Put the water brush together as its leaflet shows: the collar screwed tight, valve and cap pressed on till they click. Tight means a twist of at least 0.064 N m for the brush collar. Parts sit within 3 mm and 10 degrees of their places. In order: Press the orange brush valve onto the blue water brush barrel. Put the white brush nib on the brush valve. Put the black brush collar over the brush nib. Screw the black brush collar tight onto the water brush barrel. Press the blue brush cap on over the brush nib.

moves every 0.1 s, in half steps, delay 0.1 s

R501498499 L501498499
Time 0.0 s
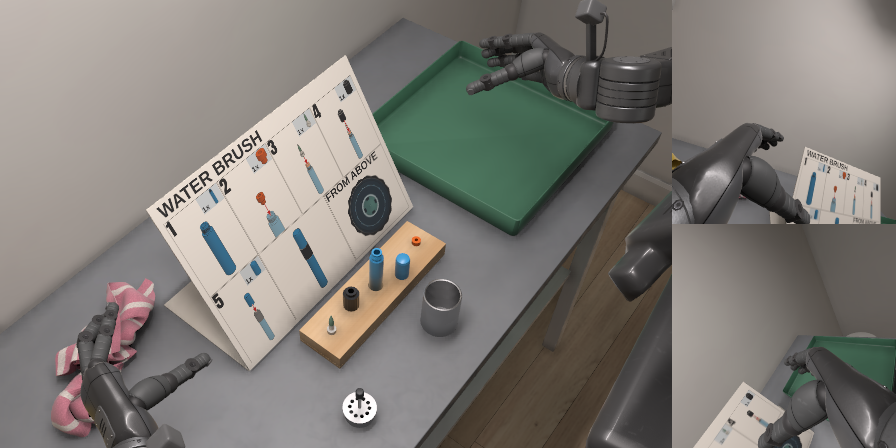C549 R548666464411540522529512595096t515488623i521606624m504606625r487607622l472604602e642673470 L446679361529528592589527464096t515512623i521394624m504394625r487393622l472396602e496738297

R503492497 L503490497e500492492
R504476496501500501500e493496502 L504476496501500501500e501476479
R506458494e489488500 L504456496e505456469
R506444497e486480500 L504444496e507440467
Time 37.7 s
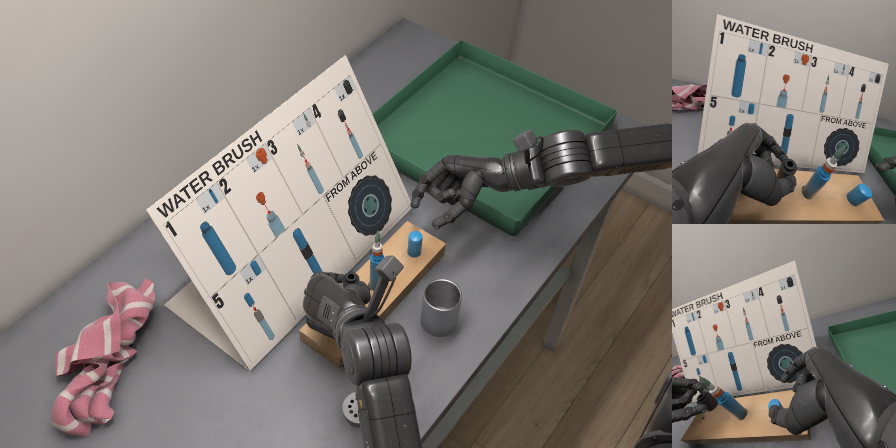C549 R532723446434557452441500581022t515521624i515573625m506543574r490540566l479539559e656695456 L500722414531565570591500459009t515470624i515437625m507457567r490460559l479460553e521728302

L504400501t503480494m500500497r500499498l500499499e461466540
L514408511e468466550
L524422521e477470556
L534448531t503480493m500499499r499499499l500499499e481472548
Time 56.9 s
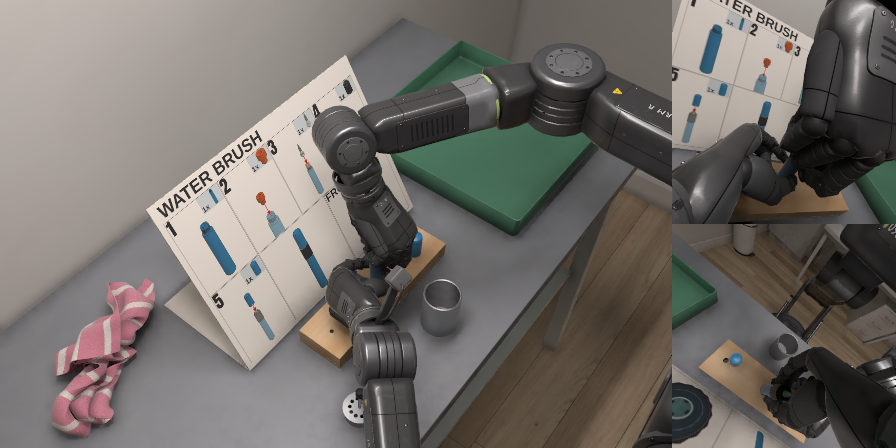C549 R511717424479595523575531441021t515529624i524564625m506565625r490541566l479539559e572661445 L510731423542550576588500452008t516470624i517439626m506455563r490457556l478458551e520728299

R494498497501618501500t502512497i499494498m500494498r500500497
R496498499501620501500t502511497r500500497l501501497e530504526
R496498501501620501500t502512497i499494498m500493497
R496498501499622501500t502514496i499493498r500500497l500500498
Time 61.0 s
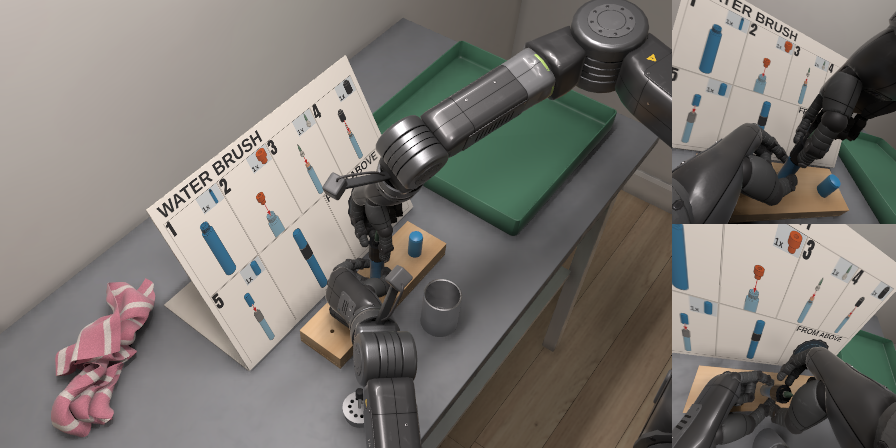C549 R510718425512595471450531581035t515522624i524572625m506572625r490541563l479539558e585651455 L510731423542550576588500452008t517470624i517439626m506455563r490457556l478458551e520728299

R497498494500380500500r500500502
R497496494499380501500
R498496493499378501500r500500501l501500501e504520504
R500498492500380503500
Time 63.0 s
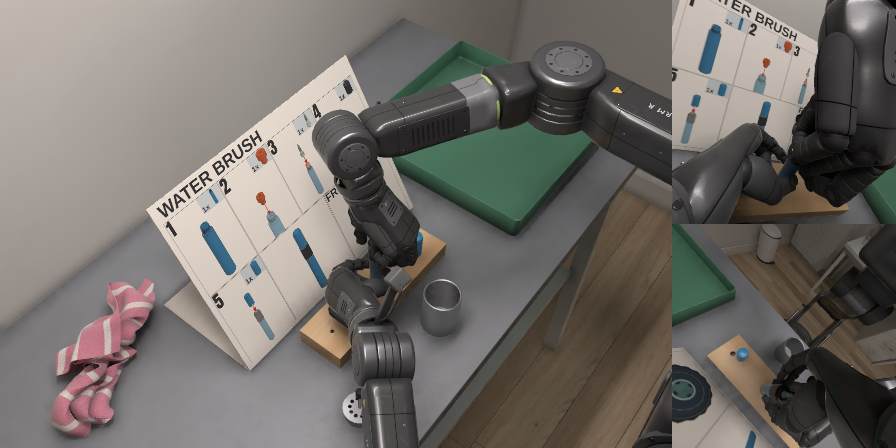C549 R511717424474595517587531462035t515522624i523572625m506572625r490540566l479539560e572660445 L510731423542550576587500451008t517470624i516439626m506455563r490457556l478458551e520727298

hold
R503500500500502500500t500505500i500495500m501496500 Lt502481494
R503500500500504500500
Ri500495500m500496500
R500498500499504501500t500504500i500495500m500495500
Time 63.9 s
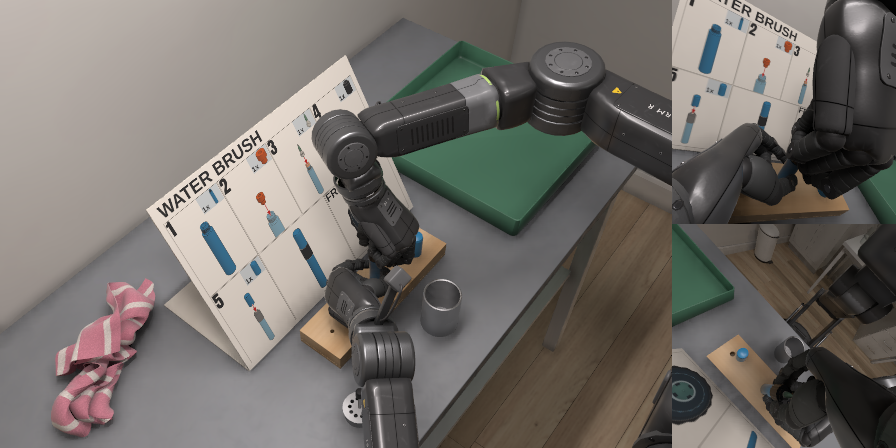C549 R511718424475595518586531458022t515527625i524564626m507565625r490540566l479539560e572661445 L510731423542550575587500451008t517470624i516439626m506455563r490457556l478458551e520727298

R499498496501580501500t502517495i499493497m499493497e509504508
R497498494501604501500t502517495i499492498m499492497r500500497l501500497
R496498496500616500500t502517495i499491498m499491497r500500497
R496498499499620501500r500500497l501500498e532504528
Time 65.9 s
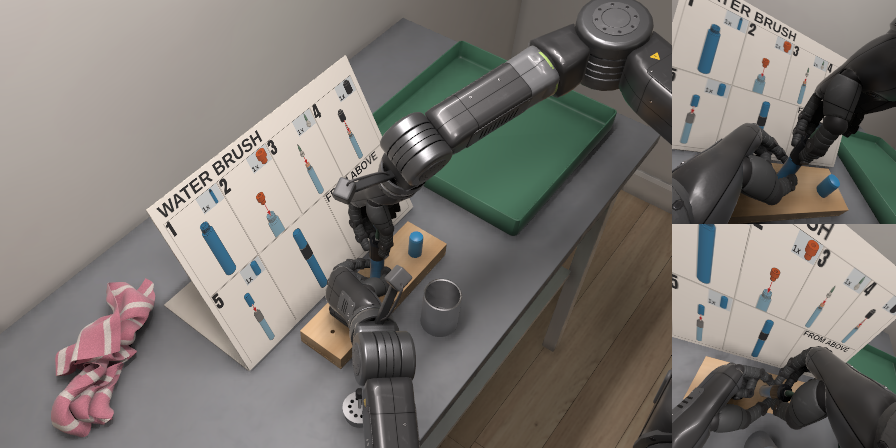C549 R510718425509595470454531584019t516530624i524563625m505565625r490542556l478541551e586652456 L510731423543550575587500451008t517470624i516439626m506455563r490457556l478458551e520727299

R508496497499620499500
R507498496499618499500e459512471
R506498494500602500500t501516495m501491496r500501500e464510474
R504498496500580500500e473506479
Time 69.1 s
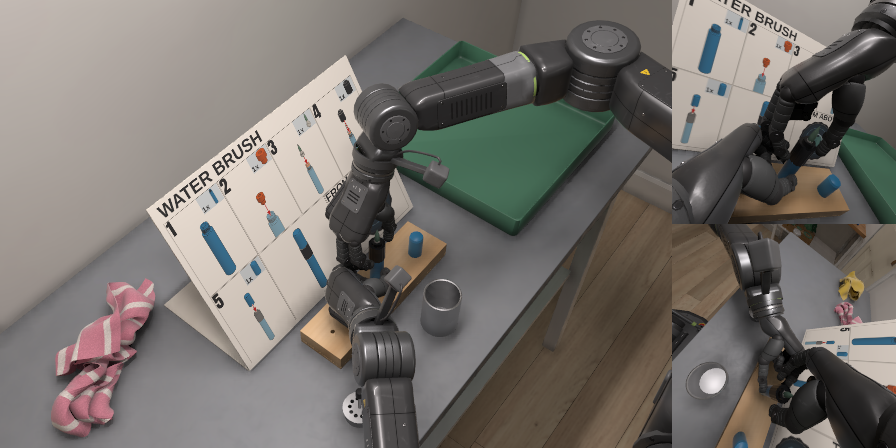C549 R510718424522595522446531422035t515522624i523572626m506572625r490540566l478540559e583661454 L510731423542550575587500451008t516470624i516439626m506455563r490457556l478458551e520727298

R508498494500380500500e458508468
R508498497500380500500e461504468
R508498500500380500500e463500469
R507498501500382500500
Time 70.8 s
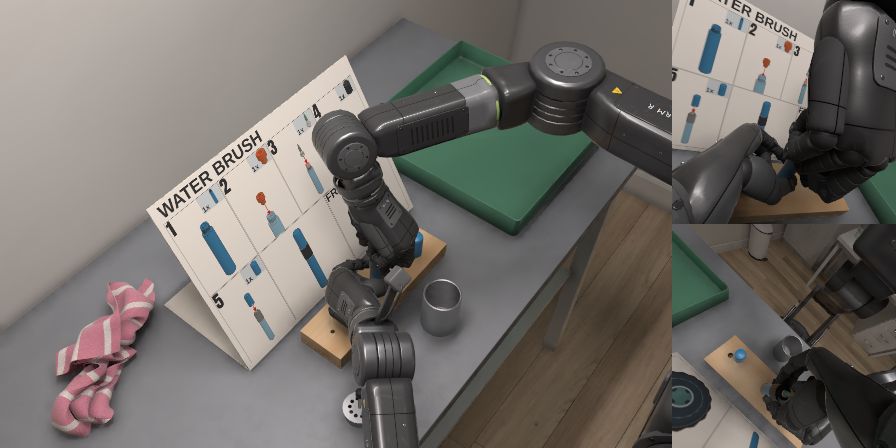C549 R511718424476595519584531455025t515526624i523566626m506567625r490540566l478540559e572661445 L510731423543550575587500451008t516470624i516439626m506455563r490457556l478458551e520727298

R501498499500508500500t500499500i500499500m500495500
R500498497500526500500t500504499i500497499m500499499
R499498499501548501500t501512497i499494498m500497498r500500498l501500499
R497498497501580501500t502518495i499491497m500494497r500500497l501500497e510504510
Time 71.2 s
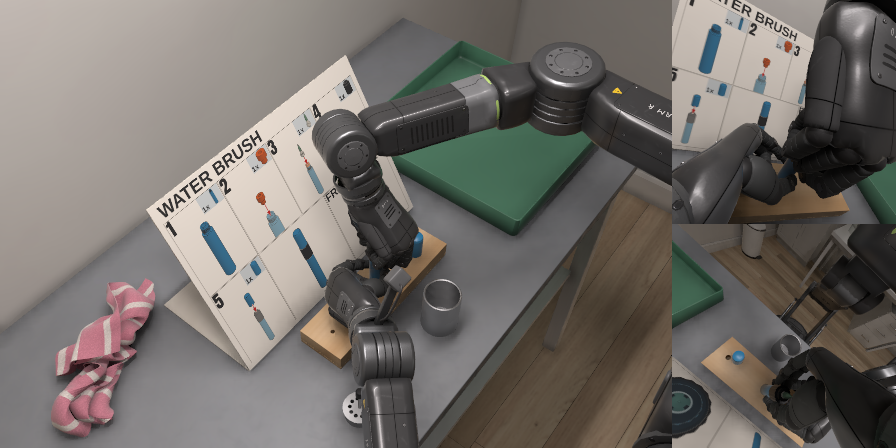C549 R511718424477595521580531448023t515526625i524564626m506563626r490540566l478540559e572661445 L510731423543550575587500451008t516470624i516439626m506455563r490457556l478458551e520727298

R497498497500602500500
R496498499500616500500t502516495i499490497m500492497r500500497l501500498
R494498500500618500500t502517495i498490497m500491496r500500497l500500498e530502526
R494498500501618501500l500500498
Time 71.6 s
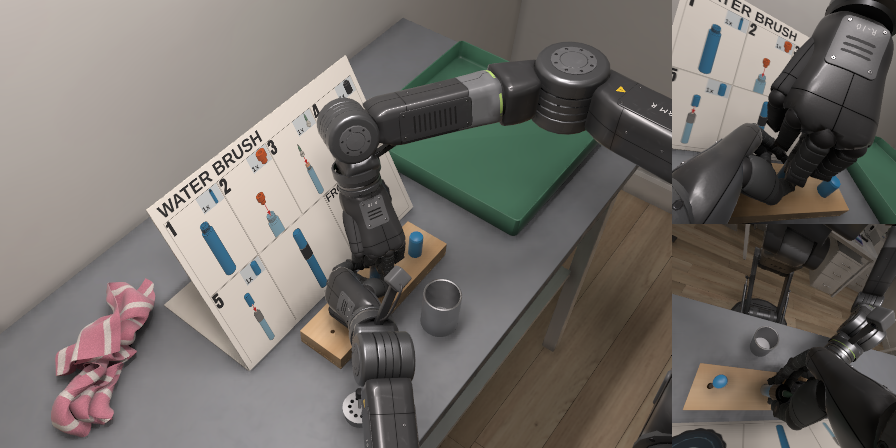C549 R511718424495595531534531411020t515529624i524563625m506564625r490540563l479540556e575663448 L510731423543550575587500451008t516470624i516439626m506455563r490457556l478458551e520727298

R496498501501620501500t503517495r500500497l500500498
R497498503500618503500l500501498e546490533
R496498504500618503500r500501497l500501498
R497498506501620501500 Lt503481494
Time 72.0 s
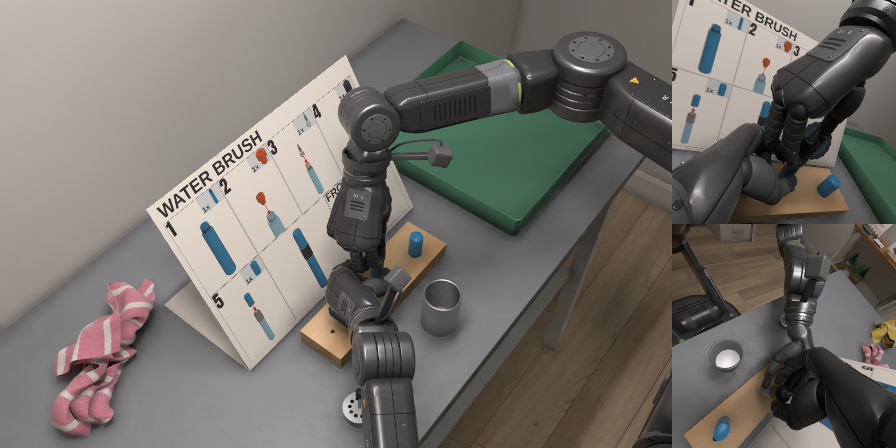C549 R510718424521595523451531418020t515529624i524563625m506564625r490540559l479540553e584661455 L510731423543550575587500451008t516470624i516439626m506455563r490457556l478458551e520727298

R499498504501620501500r500501498l500501498e533476521
R500498506500618500500
R501496504500618500500
R503498506500618500500r500501499e510470504
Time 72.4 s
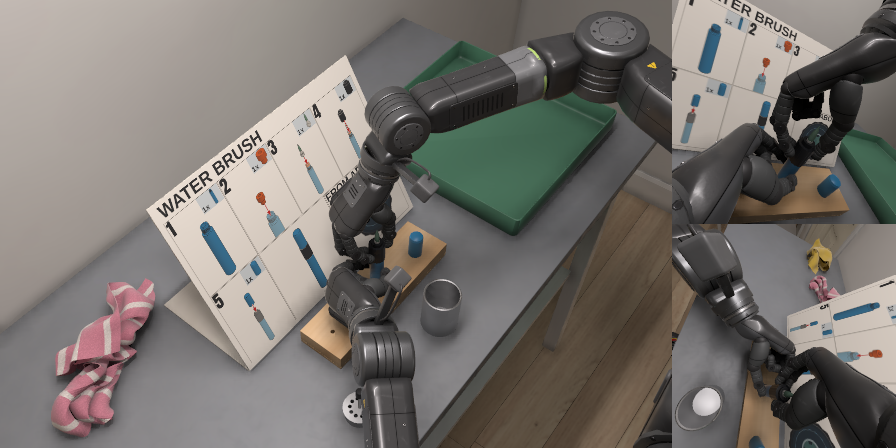C549 R510718424531595505410531470020t515529624i524563625m506564625r490541557l478541551e589657458 L510731423543550575587500451008t516470624i516439626m506455563r490457556l478458551e520727298

R504498504500618500500
R504498504500620500500
R506498503500620500500r499502499
R506498500501618499500e473484482
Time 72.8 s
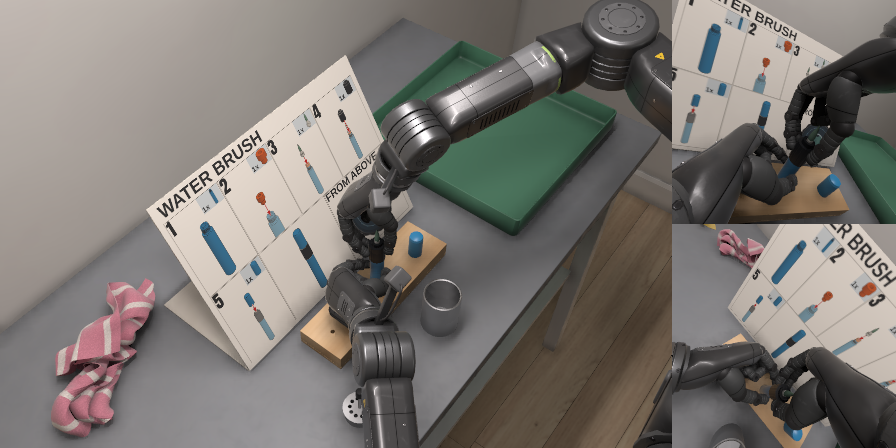C549 R510718425525595481416531544019t515529624i524563625m506564625r490542556l478542551e590653458 L510731423543550575587500451008t516470624i516439626m506455563r490457556l478458551e520727298

R507498498501620499500
R507496498500620500500
R508498497500620500500e461500474
R507498496499620499500e457502470
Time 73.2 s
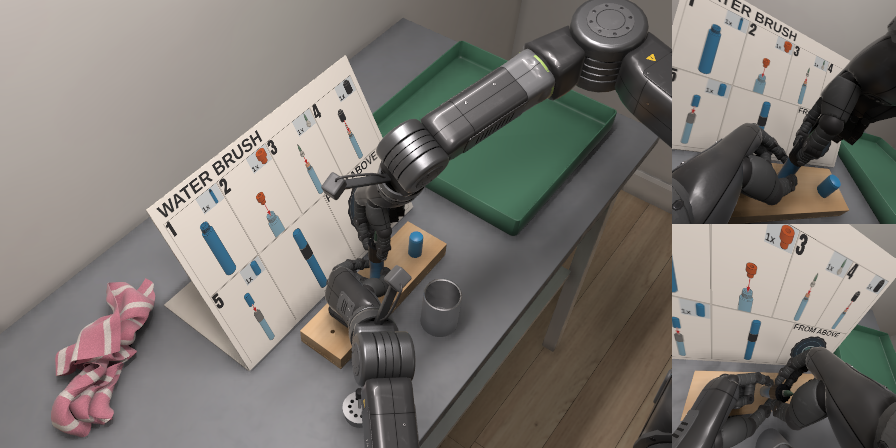C549 R511718425503595469473530591019t515529624i524563625m506564625r490543556l478542551e584651455 L510731423543550575587500451008t516470624i516439626m506455563r490457556l478458551e520727298

R507498496499616499500e461502471
R506498494499600499500t506517495m499490497
R506498494500580500500
R504498496499548499500
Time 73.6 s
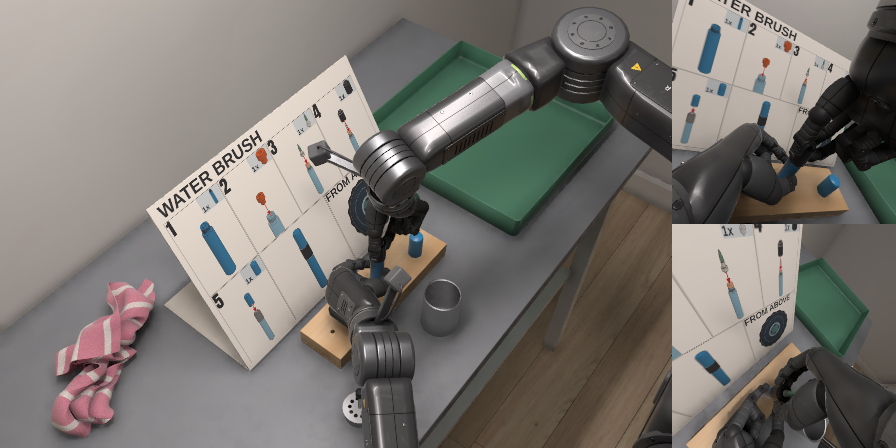C549 R511718425480595476544531584019t512529624i524562625m507565625r490543556l478542551e577652449 L510731423543550575587500451008t515470624i517439626m506455563r490457556l478458551e520727298

Rt509517495m499489496
hold
hold
Rt505509498i499496499m500494498 Lt505482494
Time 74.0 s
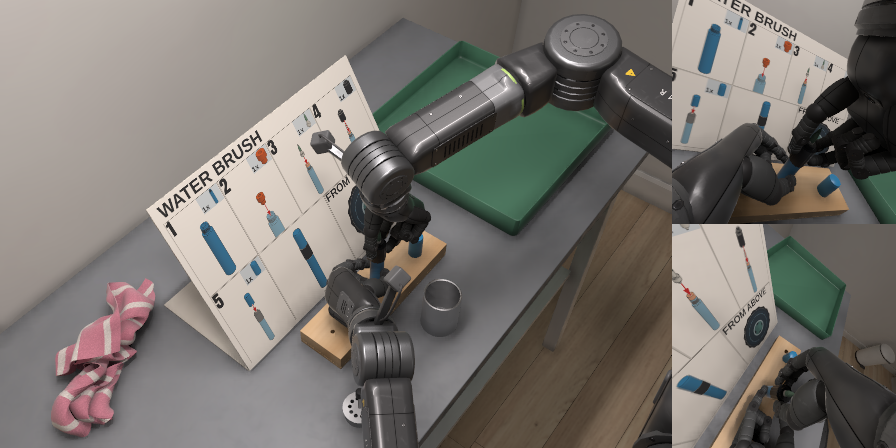C549 R511719425476595480561530573019t512529624i524562625m506565626r490543556l478542551e576653448 L510731423543550575587500451008t515470624i517439626m506455563r490457556l478458551e519727298

R500498497499498501500t499500500i500499500m501500500
Rt499499500i500501500m500501500
R501498499500494500500t500498500i500502500m500502500
R503498500500476500500t501498500i500502500m500502500
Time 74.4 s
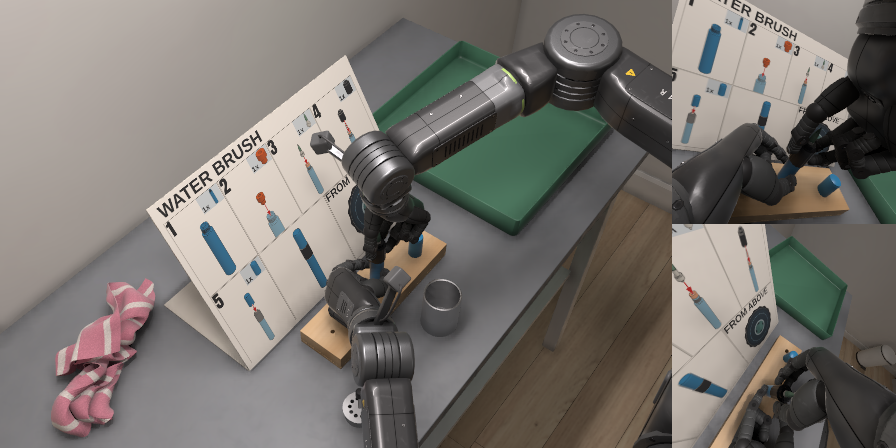C549 R511718425476595480560531574021t511528624i524563626m507566626r490543556l478542551e576653448 L510731423543550575587500451008t515470624i517439626m506455563r490457556l478458551e519727298

R501498501500452500500t501498500i500503500m500503500
R497498503500426500500t501495500i499509500m500505500r500498504l500499503e523488517
R496498501500406500500t502496500i499509499
R496496501500394500500i499505500r500498507l501498506
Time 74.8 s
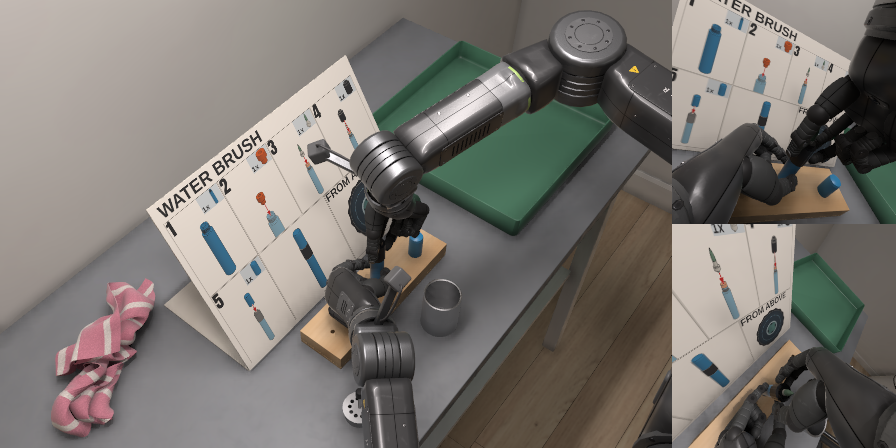C549 R511719425483595474536531588029t512525624i524568626m507570626r490543556l478541551e578652450 L510731423543550575587500451008t517470624i516439626m506455563r490457556l478458551e520727298

R497498500500392500500r500500504e534496525
R496498499500392500500t501499500i500499500r500500504l500500503
R496498499500392500500l500500502
R496496496499390501500r500500502e533504521
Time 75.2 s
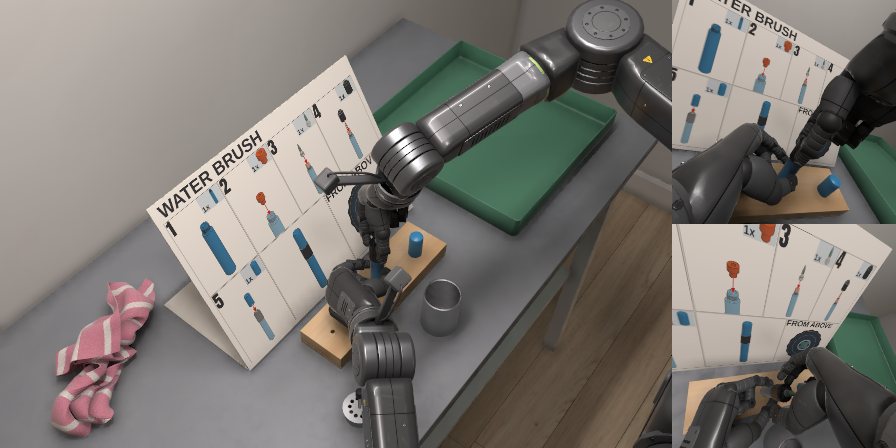C549 R510719425508595470461531587035t514522624i523572625m507572626r490541563l478540557e586651456 L510731423542550575587500451008t517470624i516439626m506455563r490457556l478458551e520727299

R497498497499394501500r500500502
R499496496501408501500l501500501
R499498496501428501500r500499501
R499498496501456501500
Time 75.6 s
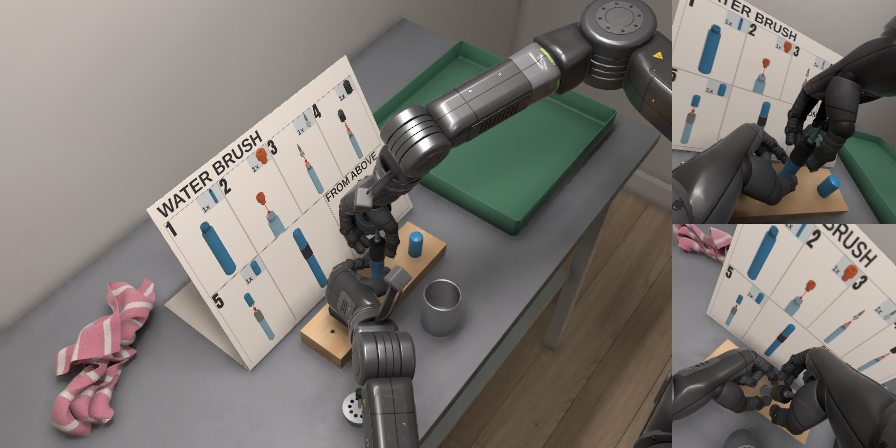C549 R510718425524595480418531549035t514522624i523572625m507572626r490541565l478539559e589652458 L510731423542550575587500451008t517470624i516439626m506455563r490457556l478458551e520727298

hold
hold
hold
Rt501504500i500496500m500494499
R503496500499502499500
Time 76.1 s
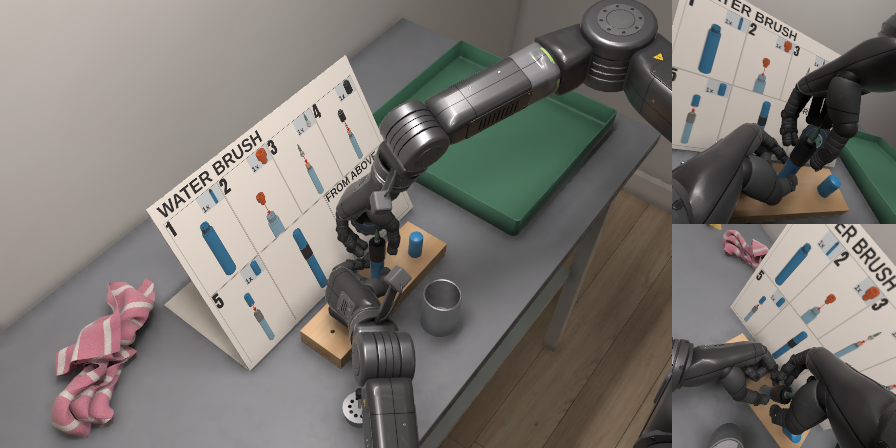C549 R510718425527595485410531532035t514522624i523572625m507572626r490540566l479539559e590653458 L510731423542550575587500451008t517470624i516439626m506455563r490457556l478458551e520727298

R503496500499504499500i500496500m500494499
R501498499500504500500t500503500i500496500m500496500
R501498499500504500500i500496500m500496500
Rt500503500i500496500m500496500
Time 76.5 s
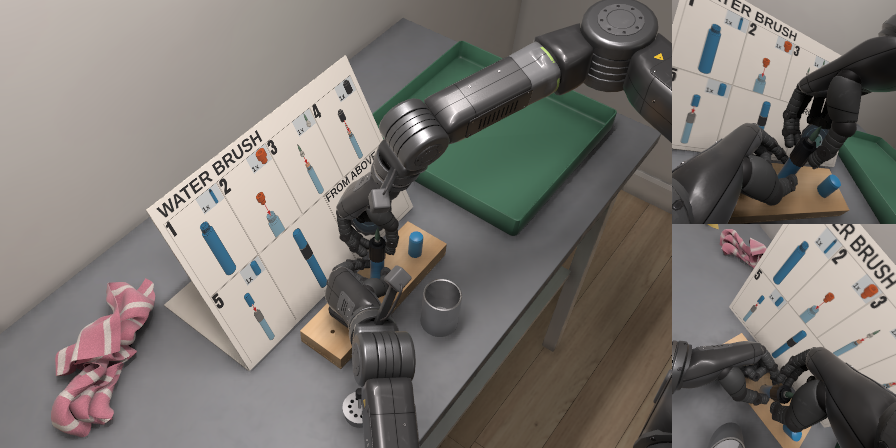C549 R510718425527595484411531534025t515526624i523567625m507566625r490540566l479539559e590653458 L510731423542550575587500451008t517470624i516439626m506455563r490457556l478458551e520727298

R501498499500504500500t500499500i500496500m500501500
Ri500496500
R503498497500512500500i500495500
R503498497500520500500t500504499i500499499m500497499
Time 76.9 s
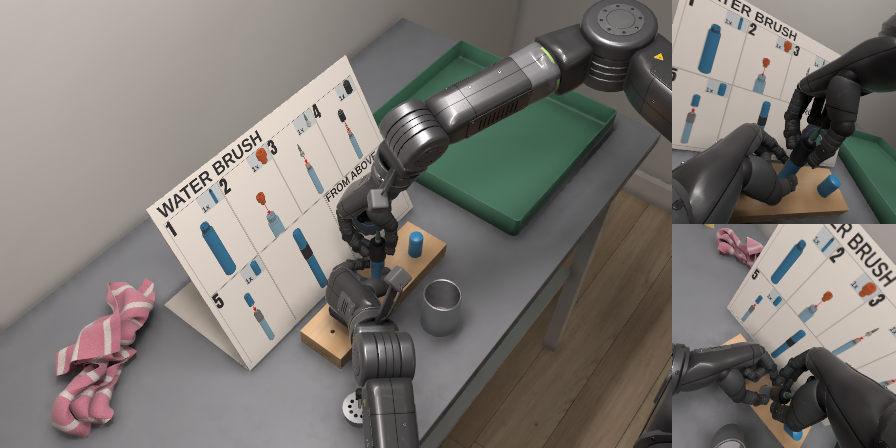C549 R510718425527595483412531536024t515526624i523563625m507565625r490540566l479539559e590653458 L510731423543550575587500451008t517470624i517439626m506455563r490457556l478458551e520727298

R503498500501536501500t501511498i499497498m499494498r500500498l500500498e497488497
R504498501501550501500t501509499m499495499r500500497
R504498501500558500500t501509498i499496499m500495499l501500497
R503498500500558500500t502510498i499495499m500494498r500500497
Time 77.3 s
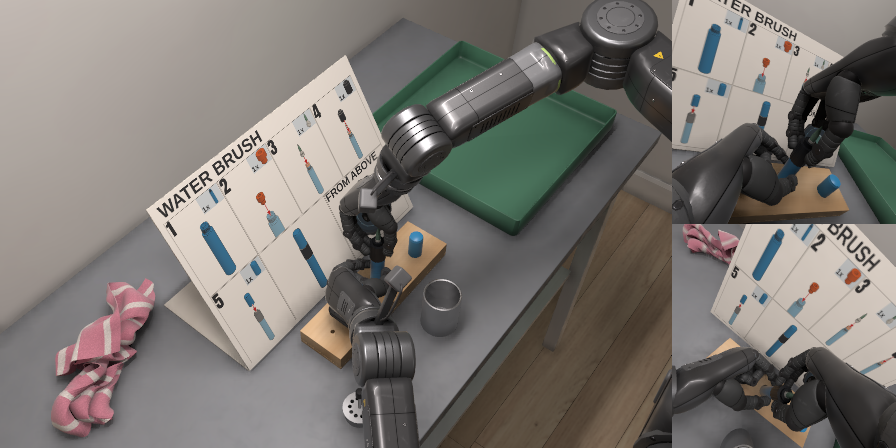C549 R510718425522595478422530555020t514528624i523562625m506565625r490540564l479539558e589652458 L510731423543550575587500451008t516470624i517440626m506455563r490457556l478458551e520727298

R503498500500552500500t504512497i499494499m500492497r500500497l501501498
R504498499500542500500t505514496i499494498m499491496l500500498
R504498499500524500500t504516495i499494498m499490496r500500497l500500498
Rm499489496l500500498
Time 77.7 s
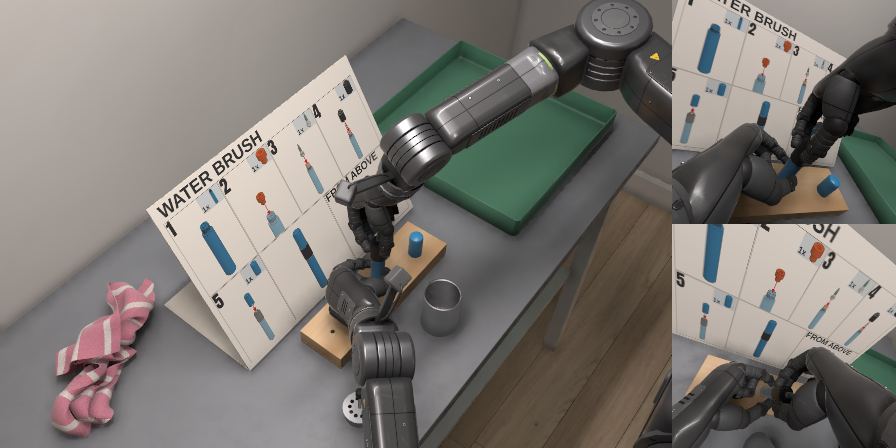C549 R510718425512595472445530578018t513529624i523559625m506565625r490540561l479540555e587652456 L510731423543550575587500451008t516470624i517440626m506455563r490457556l478458551e520727299

Rt505516495r500501497l500501498
Rl500501498
Rr500501498
R501498499499504499500
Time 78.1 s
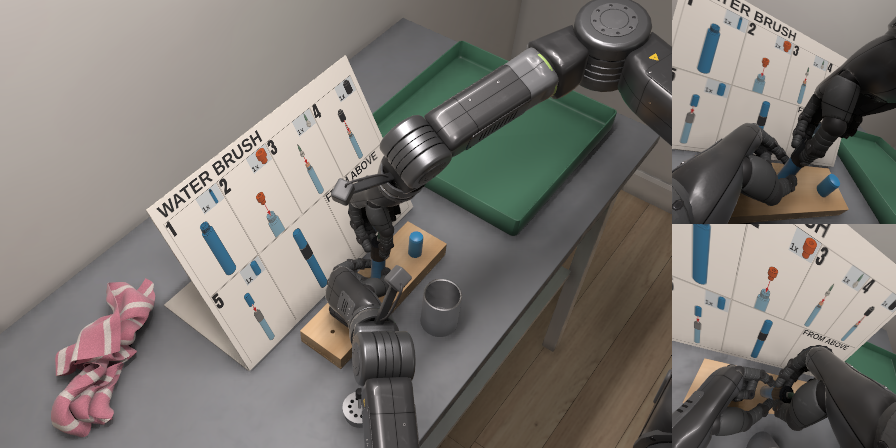C549 R510718425511595471448530580017t513530623i523559624m506565625r490541557l478541552e587652456 L510731423543550575587500451008t516470624i517440626m506455563r490457556l478458551e520727298

R503498497499512499500r500501499l500501499e496490496
R504498499499520499500
R504498499500522500500
R504498499500518500500m500488495r500502499
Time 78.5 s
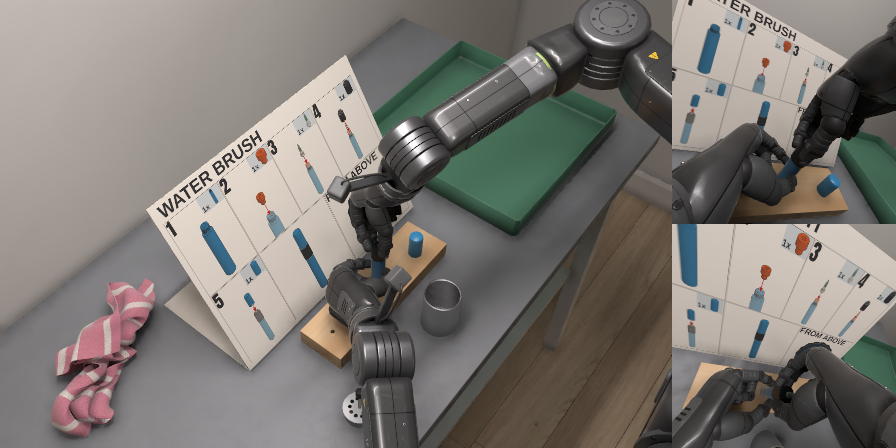C549 R510718425509595470455531584017t513530623i523559624m506565625r490542557l478542551e586650456 L510731423543550575587500451008t516470624i517440626m506455563r490457556l478458551e520727298

hold
hold
hold
R500496497499500499500t503508498i500497499m500494498 Lt502490498i501510497
Rt499500500i499500500m500499500 Lt500499500i500500501
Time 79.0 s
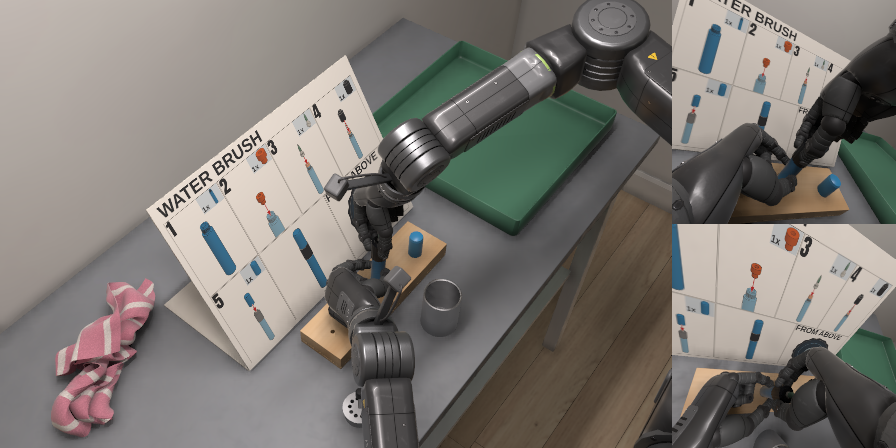C549 R511718425507595470460530587018t514530623i523559624m506565625r490543556l478542551e586650455 L510731423543550575587500451008t516470624i517440626m506455563r490457556l478458551e520727298

Rt500499500i500501500m500501500 Lt500501500i500499500
Rt500498500i500502500m500502500 Lt500501500i500499500
R501498499t501498500i500502500m500502500 Lt501502500i500498499
Rt501498500i500503500m500502500 Lt501502500i500497500
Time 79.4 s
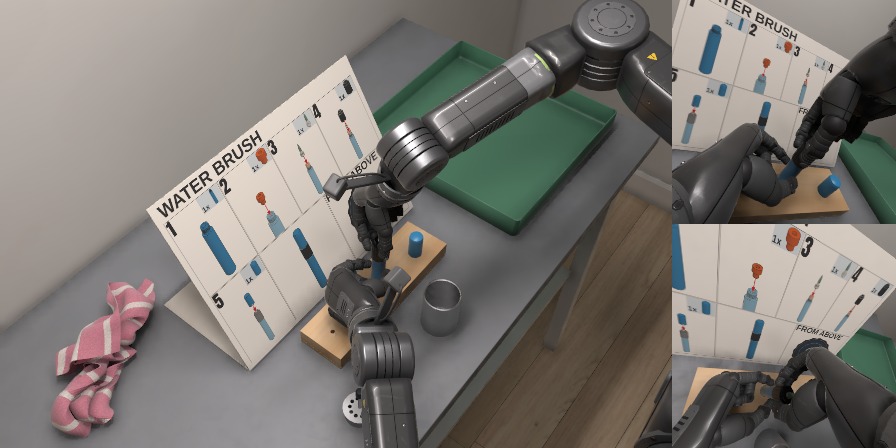C549 R510718425508595469460531586022t513528624i523561625m507568625r490543556l478542551e585650455 L510731423543550575587500451011t515473624i517439626m506455563r490457556l478458551e520727298

Rt501492500i500511500m500508499r500498504l500499503 Lt500508499i499489499m500500502r500502503l501502502
Rt501491501i500513501m500509500r500499503 Lt500509500m500501507r500503504l500501503
Rt501492500i500511500r500498507l501498506 Lt499505500m500502508r500502506l501502506
Rt501496500i500505500m500502500r500499504 Lt499500500i499498500m500501507l500500504
